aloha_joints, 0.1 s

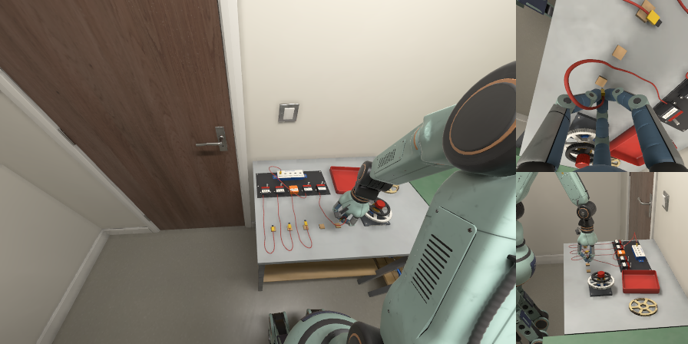R joints 22 19 124 6 30 -26, 353 -146 71, 0 0 -100, 100 -1 0, 1, tips 0 -8 146, 8 6 146, -5 4 145. Torso joints 287. Base. Camera 51 205 688, 67 -4 -74, -6 -100 0
[0.380, 0.337, 2.172, 0.098, 0.516, -0.456, 0.00, 0.000, -0.008, 0.146, 0.008, 0.006, 0.146, -0.005, 0.004, 0.145, 0.287, 0.000, 0.000, 0.000]

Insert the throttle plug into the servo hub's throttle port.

[0.373, 0.332, 2.160, 0.101, 0.534, -0.438, 0.00, 0.000, 0.005, 0.140, -0.005, -0.006, 0.137, 0.005, -0.004, 0.138, 0.287, 0.000, 0.000, 0.000]
